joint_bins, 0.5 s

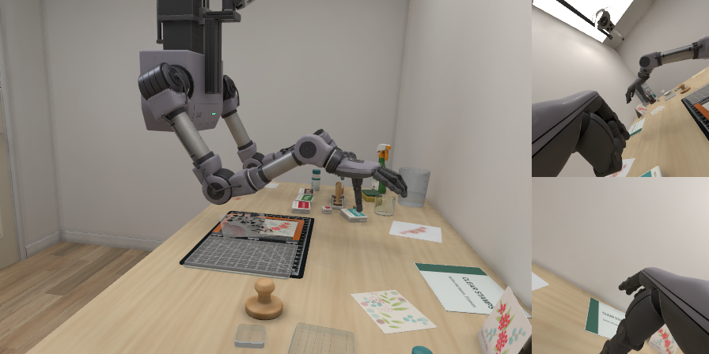R joints 26 -6 96 -9 -56 5, 678 -243 161, 49 -1 -87, 87 -8 49, 96, tips 15 -12 123, 26 104 125, 5 106 125, -16 107 122, -39 101 104. L joints 18 13 103 81 -70 -53, 560 114 142, 30 -64 -71, -31 64 -71, 0, tips 21 -44 81, 20 -46 124, 5 -44 75, -11 -40 66, -27 -38 60. Torso joints 591. Base. Camera 639 -1204 400, -26 94 -20, 96 27 3

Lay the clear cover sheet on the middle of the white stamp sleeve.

138 133 95 105 87 164 254 128 128 128 128 128 128 128 128 128 128 128 128 128 128 128 128 128 128 128 128 128 0 128 128 128 128 128 128 128 128 128 128 128 128 128 128 128 128 128 128 128
